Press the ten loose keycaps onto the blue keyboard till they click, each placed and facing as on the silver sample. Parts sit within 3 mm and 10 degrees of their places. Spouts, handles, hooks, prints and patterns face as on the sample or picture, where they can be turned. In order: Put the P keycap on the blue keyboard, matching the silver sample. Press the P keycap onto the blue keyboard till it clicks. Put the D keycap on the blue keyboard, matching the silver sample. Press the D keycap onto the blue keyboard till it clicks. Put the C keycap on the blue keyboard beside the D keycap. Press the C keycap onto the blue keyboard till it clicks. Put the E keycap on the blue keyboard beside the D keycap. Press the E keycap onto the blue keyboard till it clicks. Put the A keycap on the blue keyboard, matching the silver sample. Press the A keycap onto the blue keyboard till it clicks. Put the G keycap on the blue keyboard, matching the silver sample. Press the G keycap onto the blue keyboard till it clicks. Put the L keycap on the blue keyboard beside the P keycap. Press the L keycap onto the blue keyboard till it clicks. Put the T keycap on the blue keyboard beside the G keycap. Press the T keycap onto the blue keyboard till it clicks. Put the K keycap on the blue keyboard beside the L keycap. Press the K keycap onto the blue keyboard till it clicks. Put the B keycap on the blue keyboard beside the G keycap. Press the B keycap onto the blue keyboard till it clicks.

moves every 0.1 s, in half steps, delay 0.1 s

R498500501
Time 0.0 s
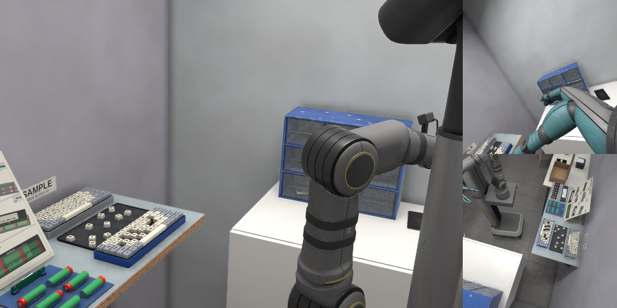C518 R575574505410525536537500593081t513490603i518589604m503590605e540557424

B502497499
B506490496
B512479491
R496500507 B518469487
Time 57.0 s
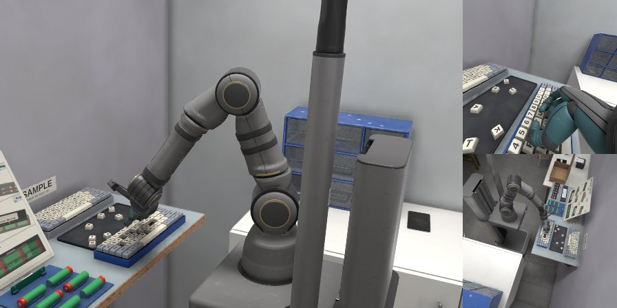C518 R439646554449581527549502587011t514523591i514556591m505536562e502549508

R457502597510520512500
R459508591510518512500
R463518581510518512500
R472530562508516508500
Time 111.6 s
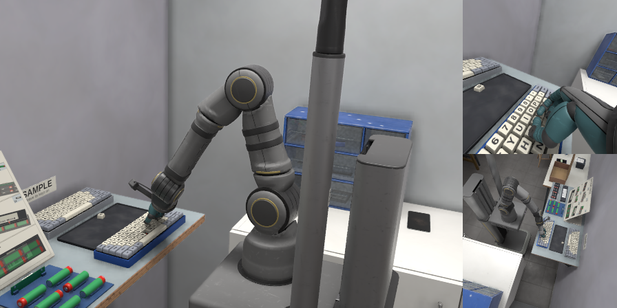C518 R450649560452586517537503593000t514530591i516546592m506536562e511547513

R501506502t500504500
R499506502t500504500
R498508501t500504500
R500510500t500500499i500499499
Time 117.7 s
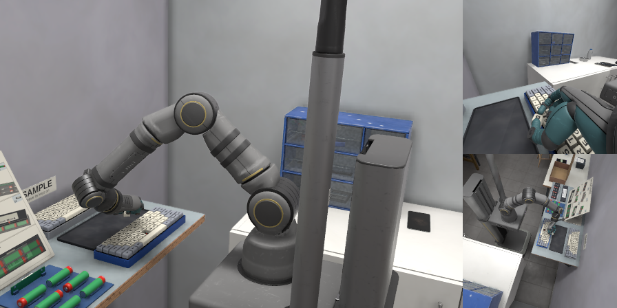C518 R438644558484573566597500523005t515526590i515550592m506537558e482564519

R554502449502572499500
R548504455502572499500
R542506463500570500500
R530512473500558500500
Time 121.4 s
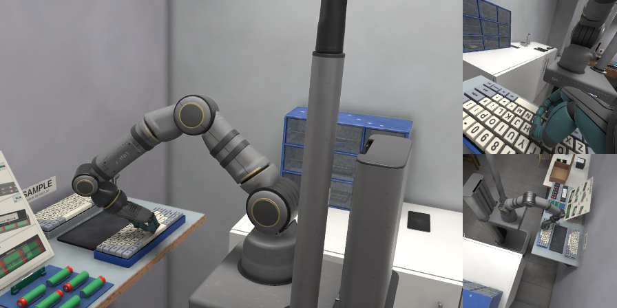C518 R451650547515586548594503466000t514532591i516543592m505537562e483566525

R501508502t500504500
R501508502t500500499
R501510502t500502498i500497498m500500498
R501512502m500500497
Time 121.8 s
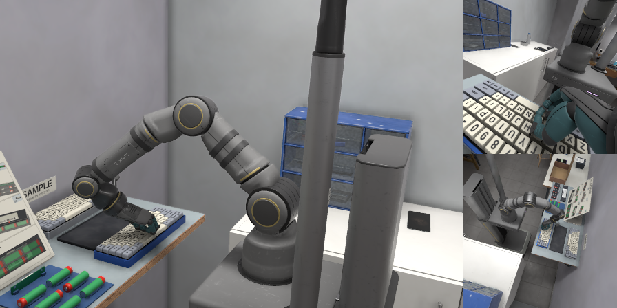C518 R451651547515586548594503465000t515533590i516543591m505537562e482566525

hold
Rm500500497
R500508500i500498500
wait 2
R501498502
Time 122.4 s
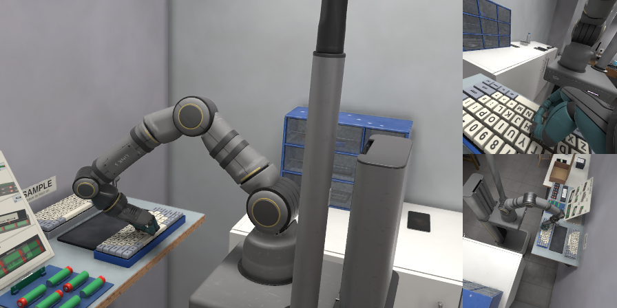C518 R451651547515586549594504465000t515533589i516542590m505537558e482567525

R501488502
R501480502t500499500i500502500m500500501
R498474501t500499500i500503500m500499503
R491468496t500493501i499510501m500499503
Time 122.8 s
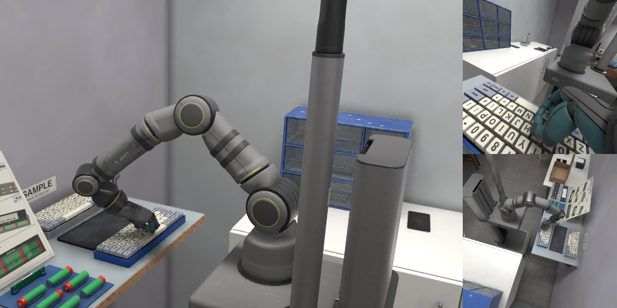C518 R451648547515586548594503466000t515532590i516544591m505537559e483565525

R481458491t500498501i499505501m500499503
R469442486t500494500i499508500m500500502
R462428482t500498500i499502500
R459420480t500493500i499507500m500501501
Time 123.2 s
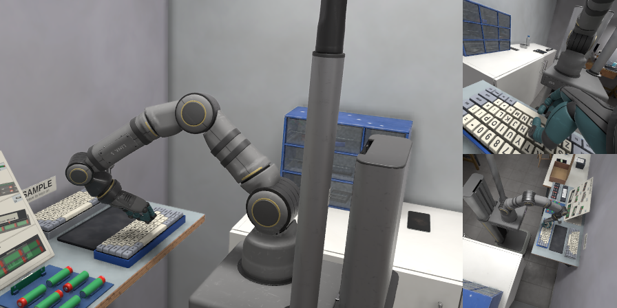C518 R446639545515586548594503465005t515527590i515552592m505536562e483564523

R459422480t500497500i500502500
R464432483t499492501i499507500
R471446487t500497500i500502500
R481464493t499493500i499507499
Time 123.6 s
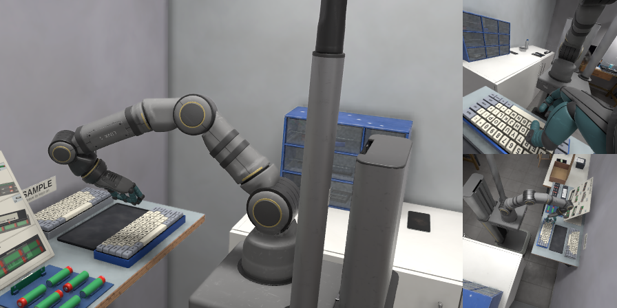C518 R439626541515586548594503465014t514521591i514558592m505537563e482565521

R488478495t497490500i498511500
Rt499486505i499515505
R498496501t499487507i499513508
Ri500508506
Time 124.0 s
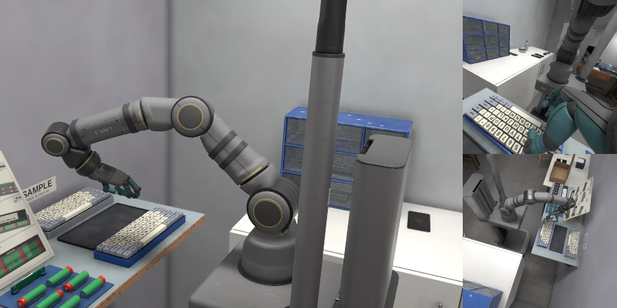C518 R438623540515586548594503466035t513507595i513573597m505537563e481566520

Rt500495503
hold
hold
hold
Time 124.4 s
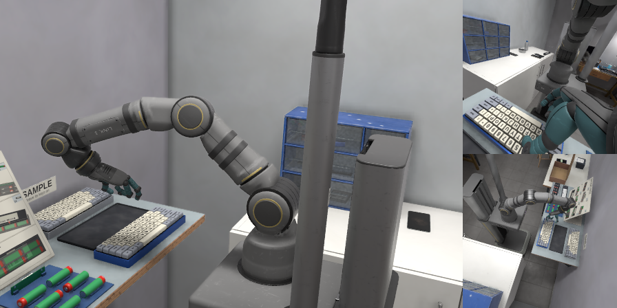C518 R438623540515586548594503466042t513502598i513576599m505537563e481566520

hold
hold
hold
hold
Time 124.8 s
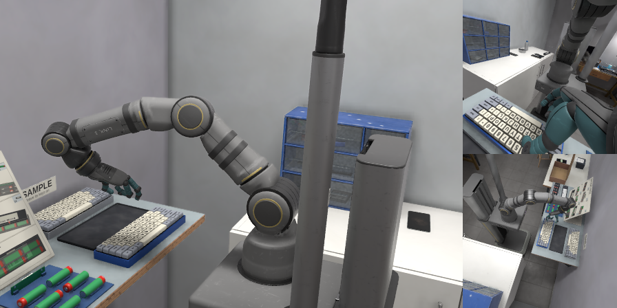C518 R438623540515586548594503466042t513502598i513576599m505537563e481566520

done
